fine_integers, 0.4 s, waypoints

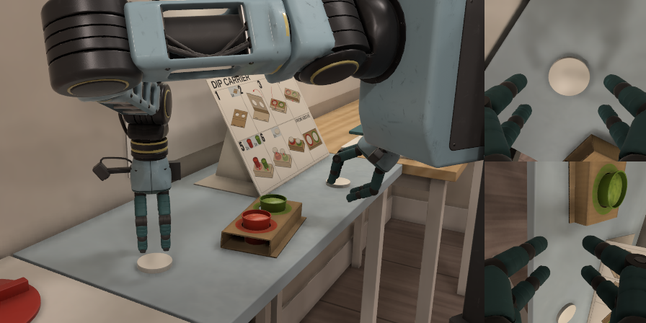R 352 -28 944, 47 41 -78, 59 51 62, 34, tips 18 -25 131, 19 25 131, -19 26 131, -19 -25 131. L 335 383 926, -1 0 -100, 96 -27 -1, 76, tips 19 46 131, 19 -46 131, -19 -46 131, -19 46 131. Base. Camera -490 626 1307, 86 -43 -29, -45 -90 0
35198,-2792,94359,11381,24893,8663,3411,1825,-2530,13106,1857,2501,13119,-1857,2559,13139,-1857,-2517,13148,33513,38290,92584,-25010,-18873,96,7642,1876,4637,13086,1857,-4625,13108,-1857,-4567,13118,-1857,4552,13144,0,0,0

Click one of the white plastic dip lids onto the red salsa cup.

35218,-2765,94347,11388,24897,8671,3419,1822,-2537,13103,1857,2424,13092,-1857,2570,13133,-1857,-2528,13141,33873,38187,88477,-25003,-18886,85,7427,1875,4539,13084,1857,-4528,13104,-1857,-4467,13118,-1857,4552,13044,-14,5,0
